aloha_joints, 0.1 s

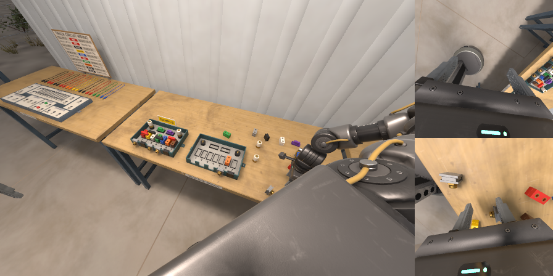R joints 53 93 -105 118 -41 -20 72, 208 -542 80, 0 0 -100, 57 -82 0, 51. L joints 132 52 -127 124 -74 19 -147, 430 370 373, 0 0 -100, 84 -54 0, 110. Torso joints 914. Base. Head -28 49. Camera 119 -37 757, 58 -31 -75, -48 -88 0
[2.304, 0.909, -2.225, 2.156, -1.298, 0.331, -2.564, 1.00, 0.929, 1.616, -1.831, 2.061, -0.719, -0.354, 1.248, 0.47, 0.914, 0.000, 0.000, 0.000, -0.497, 0.851]

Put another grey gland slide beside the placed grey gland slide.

[2.306, 0.908, -2.224, 2.155, -1.299, 0.333, -2.565, 1.00, 0.889, 1.701, -1.883, 1.991, -0.600, -0.270, 1.116, 0.47, 0.913, 0.000, 0.000, 0.000, -0.497, 0.851]
